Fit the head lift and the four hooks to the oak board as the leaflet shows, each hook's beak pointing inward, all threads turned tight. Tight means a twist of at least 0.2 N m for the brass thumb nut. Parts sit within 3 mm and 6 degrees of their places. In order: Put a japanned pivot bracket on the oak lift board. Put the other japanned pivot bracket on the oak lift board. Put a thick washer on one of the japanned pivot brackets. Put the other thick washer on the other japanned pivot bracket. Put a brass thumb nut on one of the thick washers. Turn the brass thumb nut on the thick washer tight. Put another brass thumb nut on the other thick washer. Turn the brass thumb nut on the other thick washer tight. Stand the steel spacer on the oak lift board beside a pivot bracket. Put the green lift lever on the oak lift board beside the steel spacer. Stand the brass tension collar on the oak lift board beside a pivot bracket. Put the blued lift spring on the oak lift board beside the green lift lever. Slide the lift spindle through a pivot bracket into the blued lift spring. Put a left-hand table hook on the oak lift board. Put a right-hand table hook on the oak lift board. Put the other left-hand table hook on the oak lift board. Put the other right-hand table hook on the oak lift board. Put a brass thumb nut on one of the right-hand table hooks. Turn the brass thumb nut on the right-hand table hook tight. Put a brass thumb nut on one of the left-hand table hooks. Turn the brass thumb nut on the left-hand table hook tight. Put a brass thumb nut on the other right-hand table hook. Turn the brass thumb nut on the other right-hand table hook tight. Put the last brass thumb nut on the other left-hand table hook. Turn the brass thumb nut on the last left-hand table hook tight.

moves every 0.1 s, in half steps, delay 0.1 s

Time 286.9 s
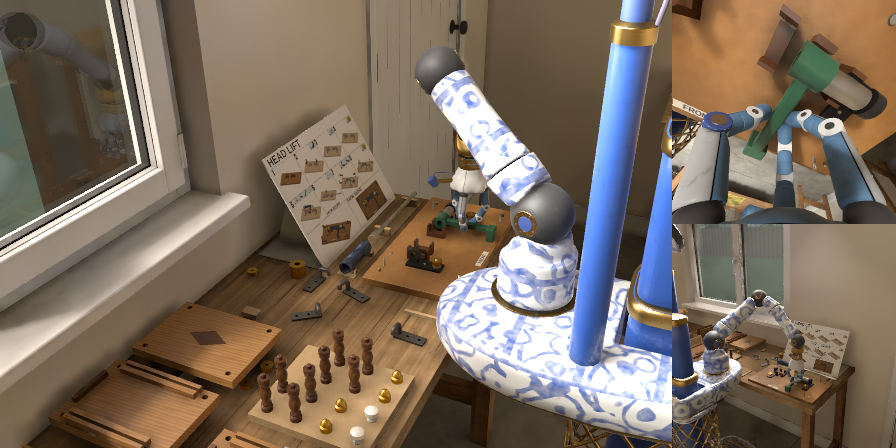C528 R574715636499600495545504589014t500475646i507507645m491506644e547601581

Rt500495501i513506501m490505502
Rt500500501
Rt500503500i503501500m497501500
Rt500505500
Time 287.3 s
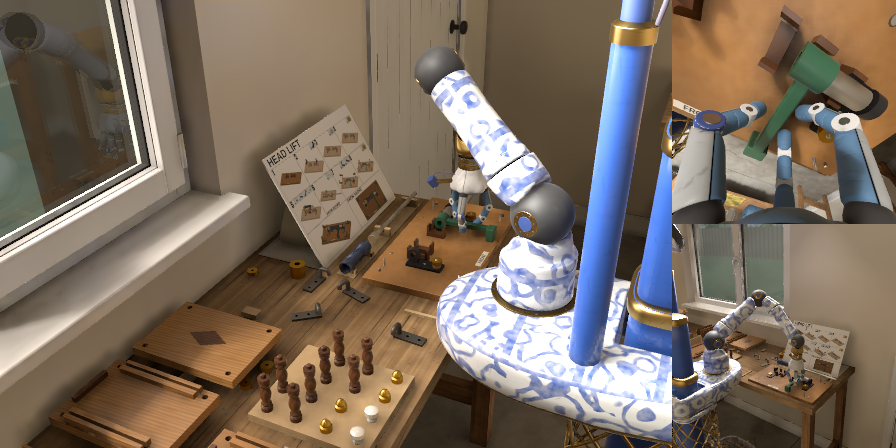C528 R574715635499600495545504589036t500469647i520513646m480512646e547601581

R500498500t500505500m499500500
R500490500
R499480498500498500500
R489464493500492500500
